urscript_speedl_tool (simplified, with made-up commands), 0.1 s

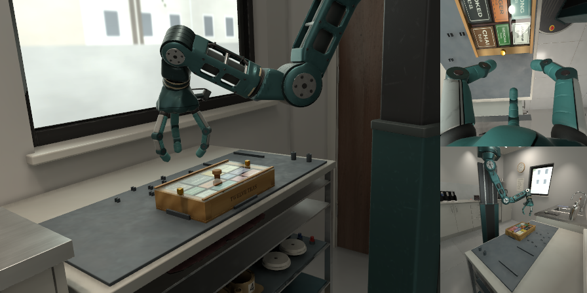R -102 204 862, 0 100 -1, 29 0 -96, 69, tips 0 -43 152, 37 21 152, -37 22 153. Base. Camera 381, -1 22 97, 100 6 0

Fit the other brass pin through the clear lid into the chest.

speedl(in_tool([0.005, 0.038, -0.021, 0.02, 0.01, 0.00]), a=5)
rq_move(134)
set_thumb([0.000, 0.000, 0.000])
set_index([0.000, 0.000, 0.000])
set_middle([0.000, 0.000, 0.000])
set_base([0.000, 0.000, 0.00])
